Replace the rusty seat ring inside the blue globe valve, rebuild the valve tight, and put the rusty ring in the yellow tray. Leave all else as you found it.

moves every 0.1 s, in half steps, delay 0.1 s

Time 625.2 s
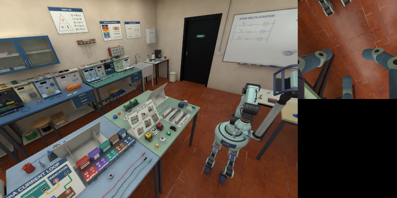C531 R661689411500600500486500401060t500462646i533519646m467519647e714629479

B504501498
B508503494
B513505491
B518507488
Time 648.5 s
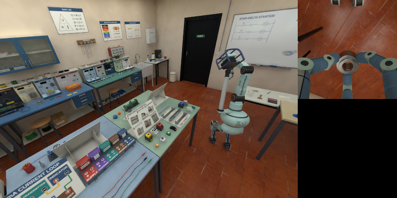C531 R800688691500600501420500560033t500476646i521512645m479512646e790629600

B576506551
B576506551
B575506550
B576507551
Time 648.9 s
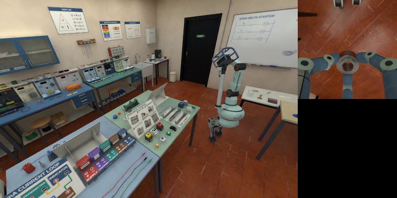C531 R787688724500600501412500547033t500476646i521512645m479512646e791629633

B577507551
B577507551
B576506550
B575506550
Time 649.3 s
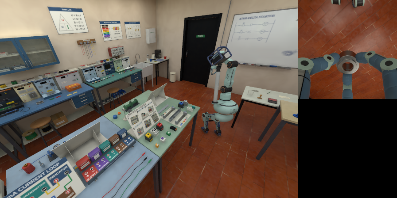C531 R769688756500600501405500533033t500476646i521512645m479512646e787629666

B574506550
B573506549
B572506548
B571506548
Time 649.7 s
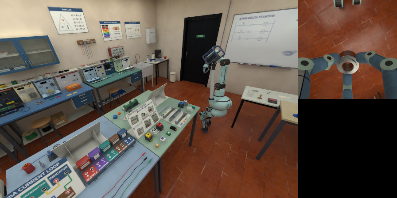C531 R748688783500600501402500518033t500476646i521512645m479513646e779629698

B570506547
B569506546
B567505545
B565505544
